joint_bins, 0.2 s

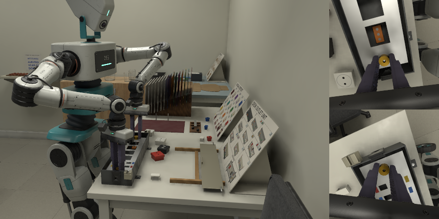R joints 59 74 -80 119 -107 77 156, 358 -338 56, 0 0 -100, -94 35 0, 24. L joints 99 8 -122 118 84 -58 -156, 291 19 56, -1 0 -100, -100 -9 1, 24. Torso joints 392. Base. Camera 822 -1288 579, -27 93 -26, 96 28 1

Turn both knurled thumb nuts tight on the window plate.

128 128 128 128 128 128 129 77 128 129 128 128 128 128 128 77 128 128 128 128
